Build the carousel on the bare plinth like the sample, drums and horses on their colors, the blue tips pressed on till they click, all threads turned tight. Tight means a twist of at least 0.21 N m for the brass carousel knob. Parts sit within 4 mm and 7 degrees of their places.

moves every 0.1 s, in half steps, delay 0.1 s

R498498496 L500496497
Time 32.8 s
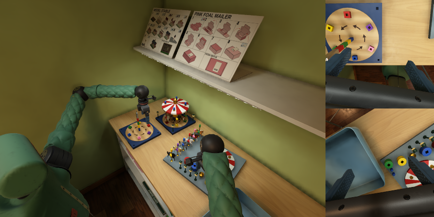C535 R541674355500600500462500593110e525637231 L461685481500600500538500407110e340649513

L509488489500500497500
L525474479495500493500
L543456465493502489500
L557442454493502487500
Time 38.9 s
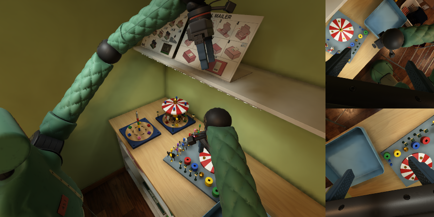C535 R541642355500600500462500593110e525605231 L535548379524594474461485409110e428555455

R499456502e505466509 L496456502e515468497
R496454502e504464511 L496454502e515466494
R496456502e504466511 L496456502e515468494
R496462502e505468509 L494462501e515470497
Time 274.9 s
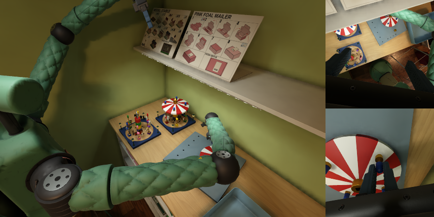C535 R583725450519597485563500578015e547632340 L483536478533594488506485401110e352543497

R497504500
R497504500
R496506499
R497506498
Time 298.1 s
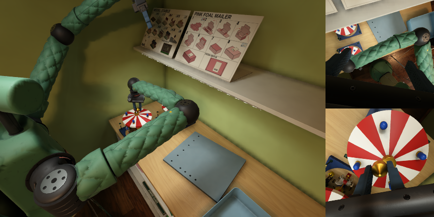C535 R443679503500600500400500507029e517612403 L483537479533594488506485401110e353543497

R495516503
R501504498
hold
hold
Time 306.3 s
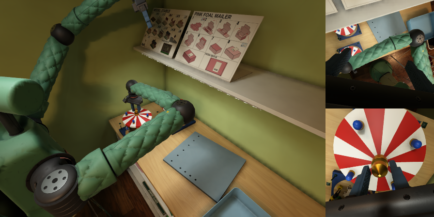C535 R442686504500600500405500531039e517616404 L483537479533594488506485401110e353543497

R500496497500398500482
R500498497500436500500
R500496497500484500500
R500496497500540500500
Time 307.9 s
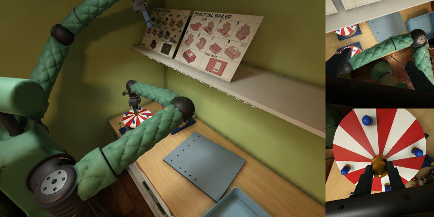C535 R442686504500600500538500592029e516611404 L483536479533594488506485401110e353544497

R500496497500604500500
R500496497500604500500e496496505
R500496497500604500500
R500496497500602500500
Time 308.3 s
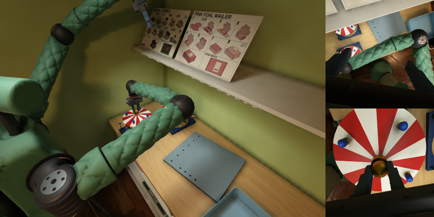C535 R442686504500600500588500548029e515609404 L483536479533594488506485401110e353543497

R500496497502602501500e495492503
R500496497502604501500
R498496496500604500500
R498496496500602500500
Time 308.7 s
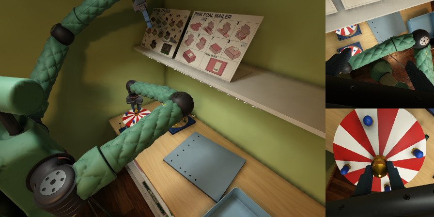C535 R442686504500600500596500473029e515605404 L483537479533594488506485401110e353543497

R498496496500602500500
R498496496500602500500
R498496496500604500500e492490507
R498496496502602501500
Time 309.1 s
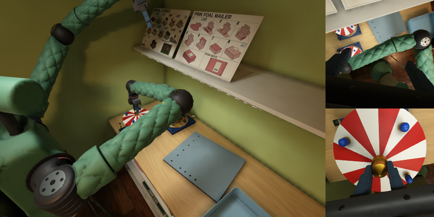C535 R442686504500600500550500414029e514602404 L483537479533594488506485401110e353543497

R498496496502602501500
R498496496500602500500e489488507
R498496496500598500500
R498496496502560501500
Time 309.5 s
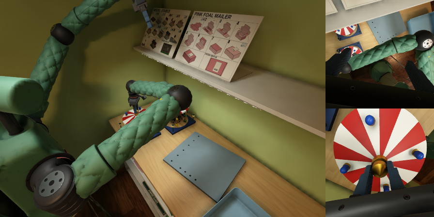C535 R442686504500600500477500403029e512596405 L483537479533594488506485401110e353543497

R498496496502522501500
hold
hold
R498496496500456500510
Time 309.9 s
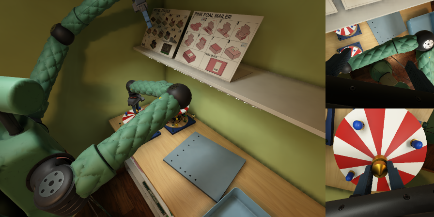C535 R442686504500600500459500409029e511595404 L483537479533594488506485401110e353543497

R498496496500412500500
R500496497500396500500
R500498497500396500500
R501498498500396500500e505530504
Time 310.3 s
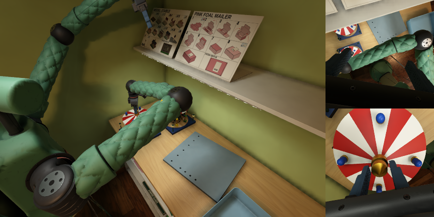C535 R441686504500600500528500404039e513600404 L483536479533594488506485401110e353543497

R502498497500396500500
R500496497500398500500
R498498496500398500500
R500498497502398501500
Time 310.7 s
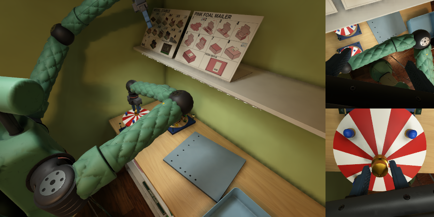C535 R442686504500600500582500443039e514603404 L483537479533594488506485401110e353543497

R500496497502398501500e503524502
R501496496501398498500
R500496497501396498500
R500498497500396500500
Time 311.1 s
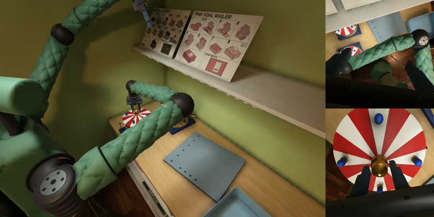C535 R442686504500600500599500516039e515606404 L483537479533594488506485401110e353543497

R500498497500398500500
R500498497500396500500
R500498497500398500500e499518504
R500496497500396500500
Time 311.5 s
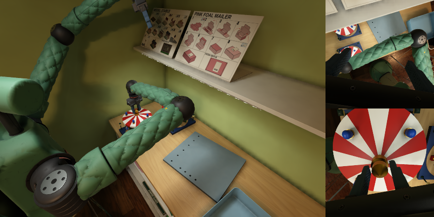C535 R442687504500600500559500581039e516610404 L483537479533594488506485401110e353543497

R500494497500398500500
R501496496500398500500
R501498496500398500500
R500498497500396500500e499516504
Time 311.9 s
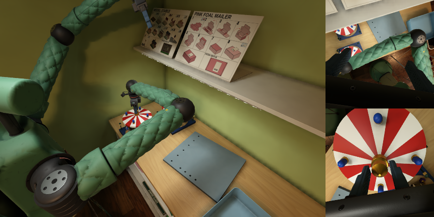C535 R442686504500600500477500597039e516614404 L483536479533594488506485401110e353544497

R500496497502396501500
R500496497502398501500
R498498496501400498500
R500496497501398498500
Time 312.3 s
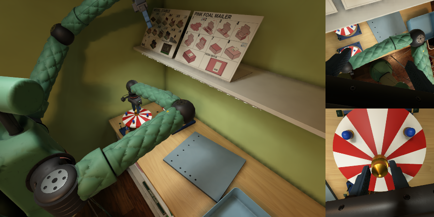C535 R442686504499600500421499561039e517615403 L483537479533594488506485401110e353543497

R500498497500398500500e498516506
R501498496500396500500
R500496497501404498483
R500498497500440500500
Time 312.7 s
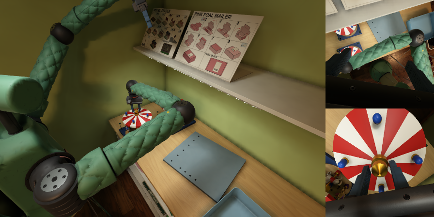C535 R442686504500600500401500489039e517616404 L483537479533594488506485401110e353542497

R500496497500486500500
R501496496500540500500
R500496497500582500500
R500496497500602500500e495500506
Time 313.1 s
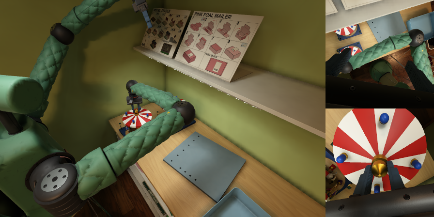C535 R442686504500600500400500493030e517617404 L483537479533594488506485401110e353543497

R500496497500602500500
R498496496500604500490
R498496496500604500500e493496505
R498496496500600500500
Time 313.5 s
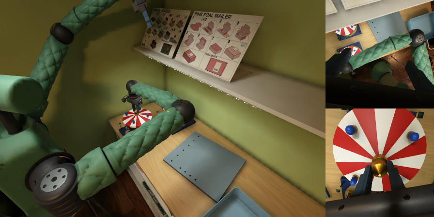C535 R442686504500600500424500565029e517616404 L483537479533594488506485401110e353542498

R498496496500604500500
R498496496500604500500
R498496496500602500500
R498496496500602500500e496498505
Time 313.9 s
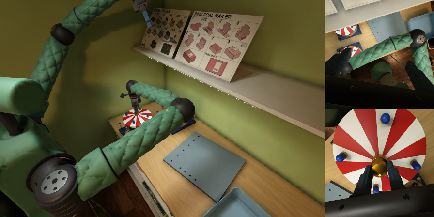C535 R442687504500600500491500600029e516613404 L483536479533594488506485401110e353543497

R498496496502602501500
R500496497502602501500
R500496497500602500500e495498506
R500496497500600500500
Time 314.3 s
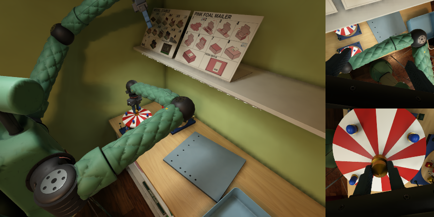C535 R442687504500600500563500578029e516611404 L483537479533594488506485401110e353543497

R500496497500602500500
R500496497500602500500e493494505
R500496497502604501500
R500496497502602501500
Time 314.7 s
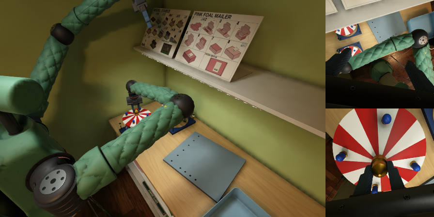C535 R442687504500600500599500512029e515607404 L483537479533594488506485401110e353543497

R500496497500602500500
R500496497500602500500e492492507
R500496497500602500500
R500496497500602500500
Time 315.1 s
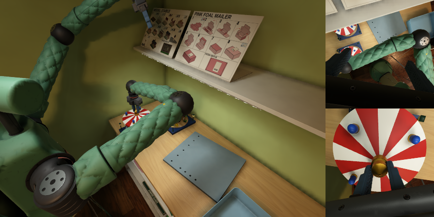C535 R442687504500600500579500439029e514604404 L483537479533594488506485401110e353543497

R500496497502602501500
R500496497502602501500e492490507
R500496497502602501500
R500496497500602500500
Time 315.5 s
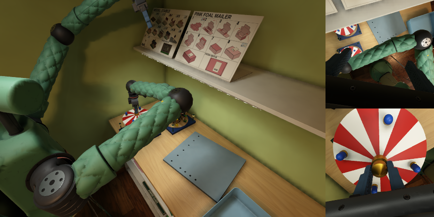C535 R442687504500600500515500401029e513600404 L483536479533594488506485401110e353543497

R500496497500596500500
R500496497500558500500
R500496497500522500500
hold
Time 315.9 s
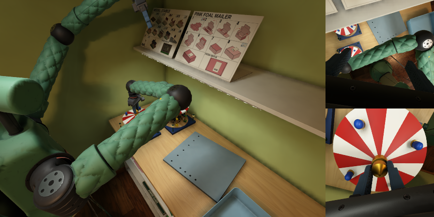C535 R442687504500600500460500408029e512596405 L483537479533594488506485401110e353543497

hold
R500496497500456500510e502518504
R500496497500414500500
R500496497500398500500
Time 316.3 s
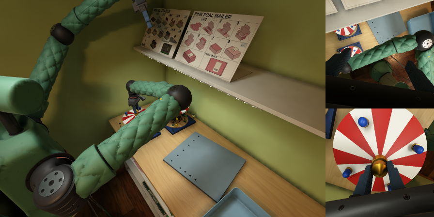C535 R442687504500600500490500400039e512597405 L483537479533594488506485401110e353543497

R501498496500396500500
R501498496500396500500
R501498496500396500500e505530504
R500498497502396501500
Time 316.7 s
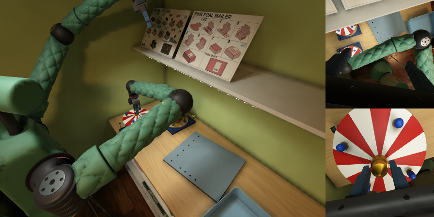C535 R442687504500600500555500417039e514602404 L483537479533594488506485401110e353543497

R500496497500400500500
R500496497501400498500
R500496497500396500500
R500498497500398500500e502526504
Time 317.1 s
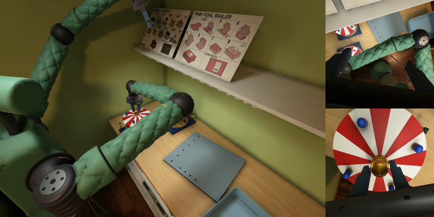C535 R442687504500600500599500488039e515607404 L483537479533594488506485401110e353543497

R500498497500398500500
R500496497500398500500
R498496496500398500500e500520503
R500498497502398501500
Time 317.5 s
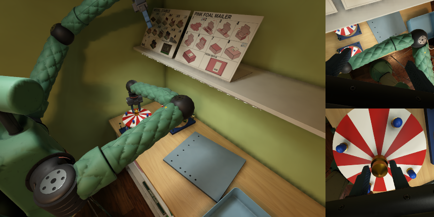C535 R442687504500600500580500561039e516609404 L483537479533594488506485401110e353543497

R500498497502398501500
R501496496500400500500
R500496497501398498500
R500498497501398498500e498516506
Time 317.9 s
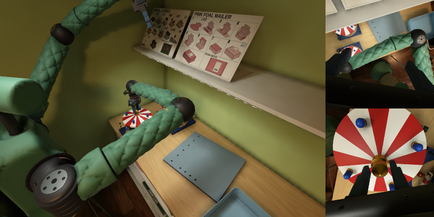C535 R442687504500600500516500599039e516613404 L483537479533594488506485401110e353543497

R500498497500396500500
R500496497500400500500
R501498496500400500500
R500496497500396500500
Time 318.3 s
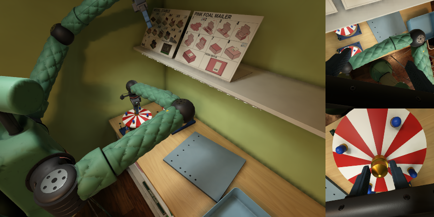C535 R442687504500600500450500587039e517614404 L483537479533594488506485401110e353543497

R500496497500398500500e498516506
R500498497501400498500
R500498497501398498500
R499498494500398500500
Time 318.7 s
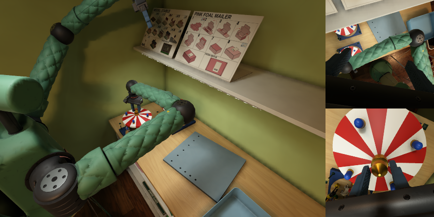C535 R442687504500600501404500528039e517616404 L483537479533594488506485401110e353542497

R501494496500404500482
R500496497500438500500
R500498497500486500500
R500498497500540500500e495504506
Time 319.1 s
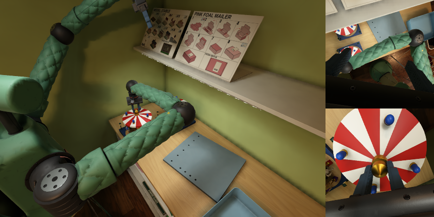C535 R442687504500600500403500474029e517618404 L483537479533594488506485401110e353543497

R500498497500582500500
R500498497500600500500
R500498497500602500490e495500506
R500498497500604500500
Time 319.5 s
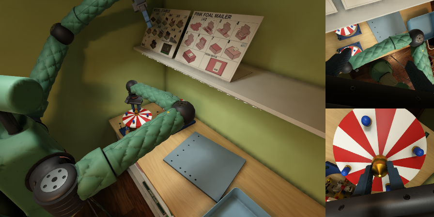C535 R442687504500600500408500540029e517616404 L483536479533594488506485401110e353543497

R500498497500604500500
R500498497500604500500e493498505
R500498497500602500500
R500498497500604500500
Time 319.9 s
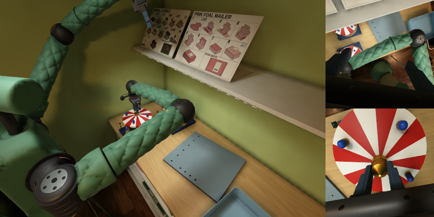C535 R442687504500600500462500593028e516614404 L483537479533594488506485401110e353544497

R500498497500604500500
R500498497500602500500
R500498497500604500500
R500498497500602500500e496496505
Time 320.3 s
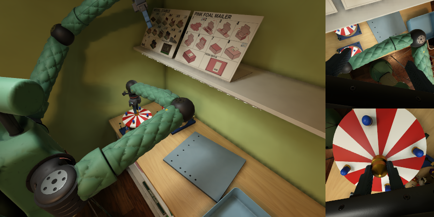C535 R442687504500600500529500596028e516612404 L483537479533594488506485401110e353544497

R500498497502602501500
R501498496500602500500
R501498496500604500500
R501498496500602500500e493492505
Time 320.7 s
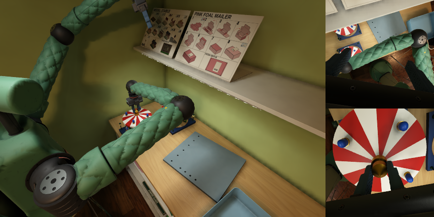C535 R442687504500600500588500548028e516610404 L483537479533594488506485401110e353543497

R500498497500602500500
R498498496500602500500
R498498496500604500500
R498498496500604500500
